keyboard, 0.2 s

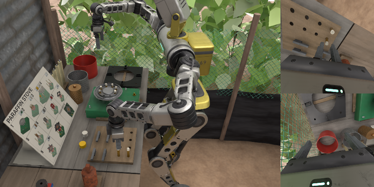R -245 711 1458, 0 100 0, -7 0 -100, 110. L -93 866 771, 0 100 0, 12 0 -99, 23. Base. Camera 947, 0 60 80, 100 0 0

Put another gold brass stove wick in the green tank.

L> a1 f14
